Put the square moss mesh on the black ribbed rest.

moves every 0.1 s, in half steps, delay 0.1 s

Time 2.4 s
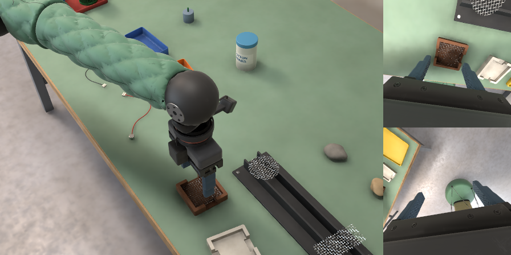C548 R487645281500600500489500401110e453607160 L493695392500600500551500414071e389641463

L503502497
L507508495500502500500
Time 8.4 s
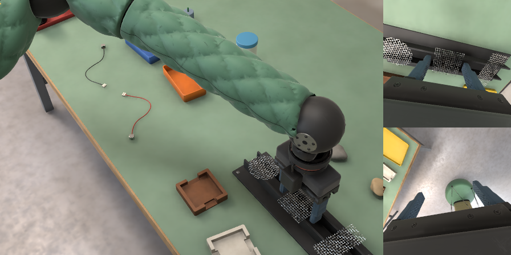C548 R487645281500600500489500401110e453607160 L541699379500600500556500417071e430609434

L498442500
L496424499
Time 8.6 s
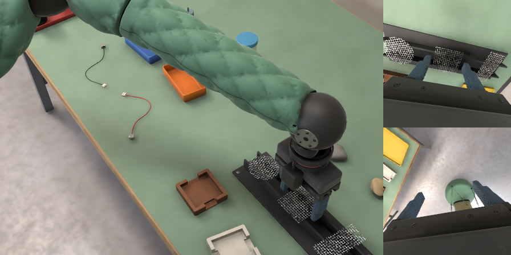C548 R487645281500600500489500401110e453607160 L541695380500600500556500417071e429607434

L497416497
L498422498
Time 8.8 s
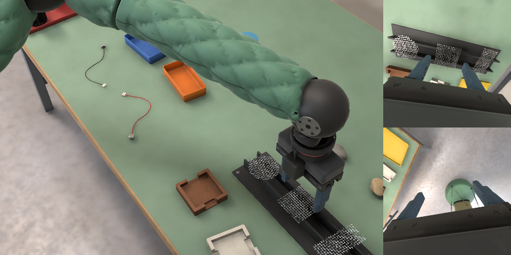C548 R487645281500600500489500401110e453607160 L541686380500600500556500417071e428604433

L498436498
L498452500
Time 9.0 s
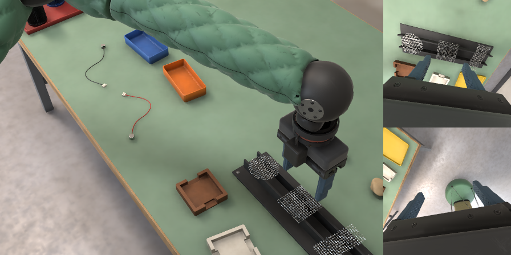C548 R487645280500600500489500401110e453607160 L541679379500600500556500417071e427601433

L498462500
L498474500e512504492
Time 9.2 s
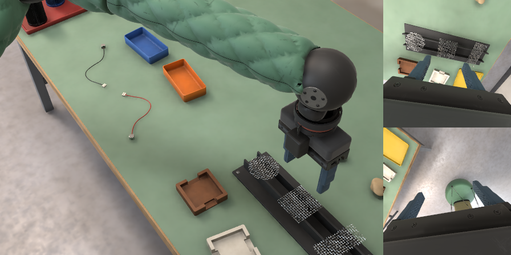C548 R487645281500600500489500401110e453607161 L541674380500600500556500417071e426600433

L497486497
hold
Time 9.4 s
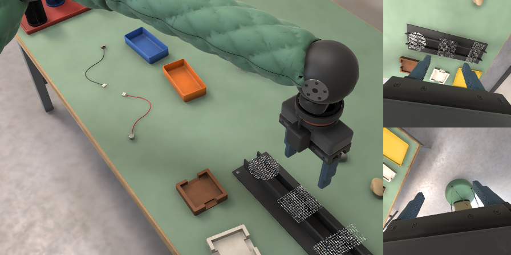C548 R487645281500600500489500401110e453607161 L541672380500600500556500417071e426601433

hold
hold
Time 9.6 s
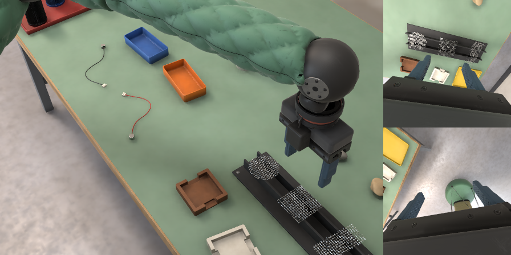C548 R487645281500600500489500401110e453607160 L541672380500600500556500417071e426601433

hold
hold
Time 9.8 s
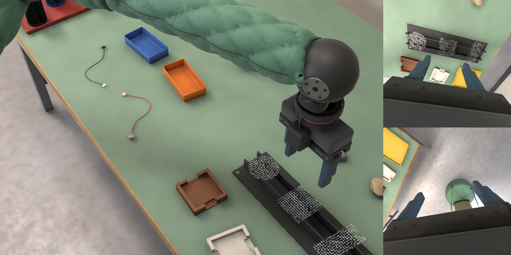C548 R487645281500600500489500401110e453607160 L541672380500600500556500417071e426601433

hold
hold
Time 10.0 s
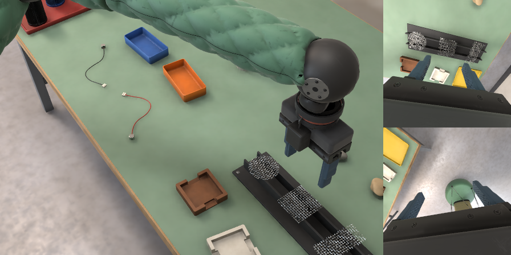C548 R487645281500600500489500401110e453607160 L541672380500600500556500417071e426601433

hold
hold
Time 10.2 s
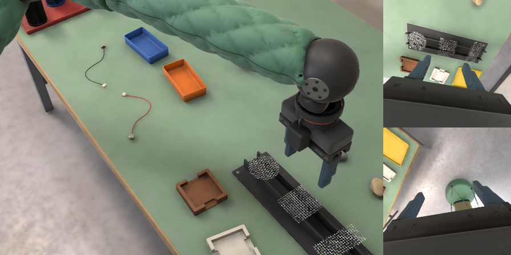C548 R487645281500600500489500401110e453607160 L541672380500600500556500417071e426601433

done
